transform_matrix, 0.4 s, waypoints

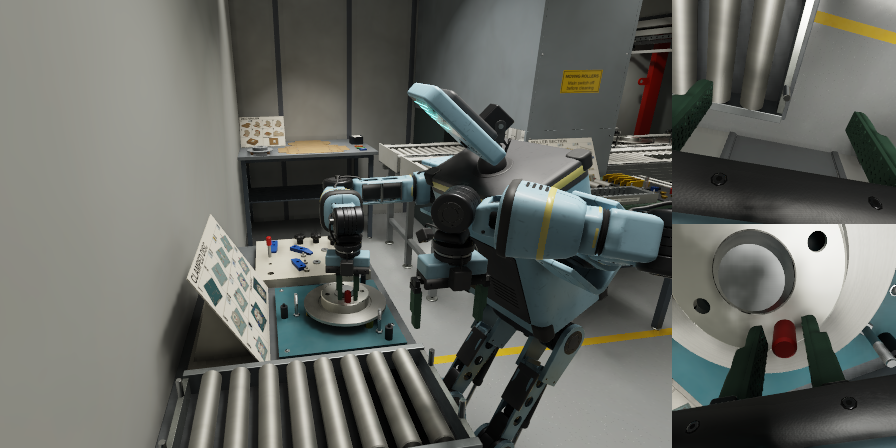R 475 -73 72, 0 0 -100, -88 48 0, 30. L 438 279 199, 0 0 -100, -97 23 0, 110. Base. Camera 886 806 622, -37 -86 -34, -92 40 -1
right matrix: -0.482 -0.876 0.003 0.475 -0.876 0.482 -0.001 -0.073 -0.001 -0.003 -1.000 0.072; gripper: 0.030
left matrix: -0.230 -0.973 -0.003 0.438 -0.973 0.230 0.005 0.279 -0.004 0.004 -1.000 0.199; gripper: 0.110
base: 0.000 0.000 0.000

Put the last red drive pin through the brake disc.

right matrix: -0.482 -0.876 0.001 0.475 -0.876 0.482 -0.001 -0.073 0.000 -0.001 -1.000 0.087
